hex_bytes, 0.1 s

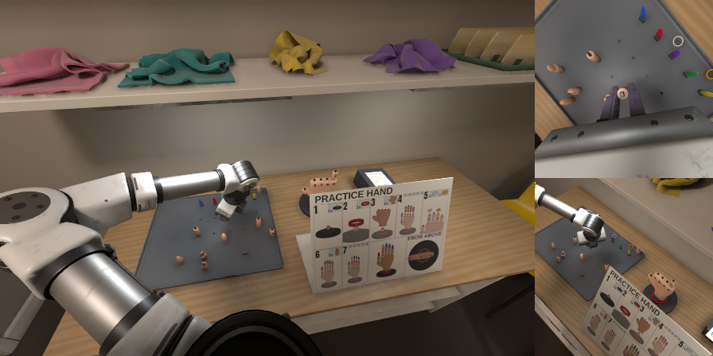R -149 538 407, -40 91 13, 31 0 95, 16. Base. Camera 629, 0 67 74, 100 0 0

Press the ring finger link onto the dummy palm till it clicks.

7B288E78F74C7FB992FF4800800800
